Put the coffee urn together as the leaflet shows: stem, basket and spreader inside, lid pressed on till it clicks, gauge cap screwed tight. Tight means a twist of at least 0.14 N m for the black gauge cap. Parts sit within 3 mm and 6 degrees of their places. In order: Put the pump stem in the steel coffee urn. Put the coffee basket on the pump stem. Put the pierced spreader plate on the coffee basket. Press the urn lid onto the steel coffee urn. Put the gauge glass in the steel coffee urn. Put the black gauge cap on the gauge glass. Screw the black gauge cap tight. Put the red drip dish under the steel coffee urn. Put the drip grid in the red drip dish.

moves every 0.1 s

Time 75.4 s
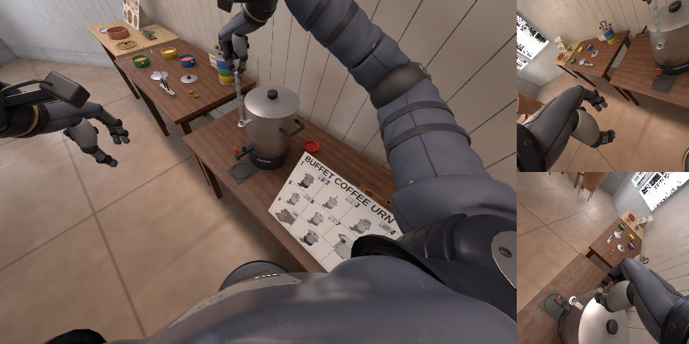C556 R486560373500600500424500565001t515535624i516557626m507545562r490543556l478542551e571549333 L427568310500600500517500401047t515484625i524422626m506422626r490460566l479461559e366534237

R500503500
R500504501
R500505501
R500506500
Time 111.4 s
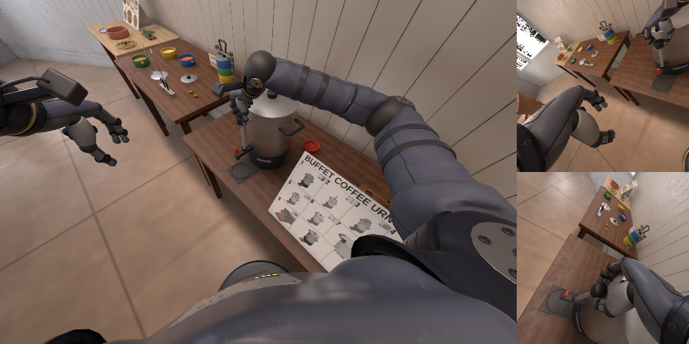C556 R486598372501600499441501581030t514524624i524569625m506568625r490540561l478540554e576565331 L427567310500600500517500401047t515484625i524422626m506422626r490460566l479461559e366534238

R500500500500451501500
R500500500500452501500t501500500i500501500m500501500r500500502l501499502
R500500500499453501500t501499500m500501500r500501503l500499503
R499500500499456501500t501504500i500496500m500495500r500500504l500500504
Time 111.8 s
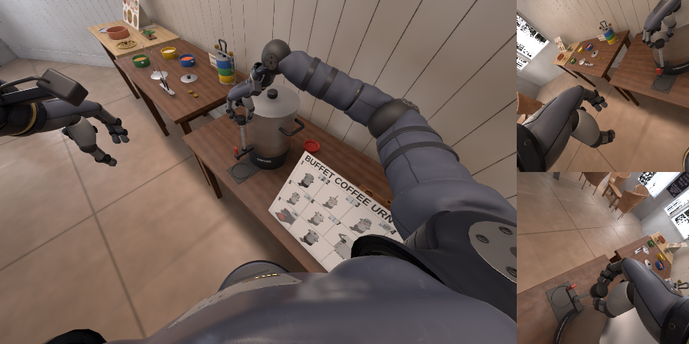C556 R486598372501600500405501532030t515524624i524569625m506569625r490540562l479539556e576566330 L427567310500600500517500401047t515484625i524422626m506422626r490460566l479461559e366534238

R499500500500462501500m500495500l500500503
R499500500500473501500i500496500m500495500
Rt500502500i500499500m500499500
R501500500500507500500t500510498i499496499m500497498r500501498l500500499e507497499
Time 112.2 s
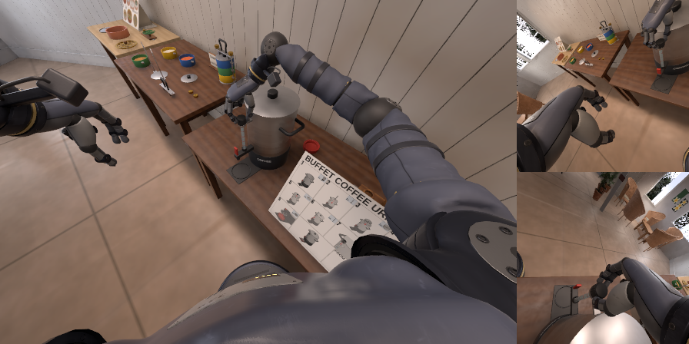C556 R486598372500600499401500485026t516525624i524566625m506565625r490540566l479539559e570567332 L427568310500600500517500402047t515484625i524422626m506422626r490460566l479461559e366534237

R501500500500529499500t500518495i499493498m500494497r500500497l501500497
R501500500500543499500t501520494i499492497m500492496
R500500499501548500500i498490497m500490496r500500497l501501497
R500500500501548501500m500490497r500500497e510500497
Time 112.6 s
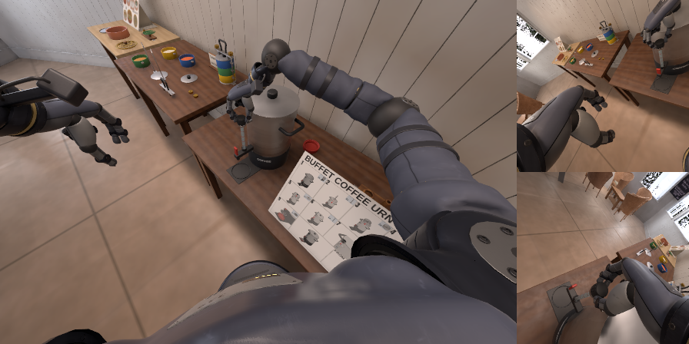C556 R486598372501600500407501537023t515528624i524566625m506566625r491540562l479539556e578565330 L427568310500600500517500401047t515484625i524422626m506422626r490460566l479461559e366534238

R500499500500549501500l500500498
R500499500500551500500r500500497l500500498
R499500500500554500500
R499500500500556500500r500501497l500501498
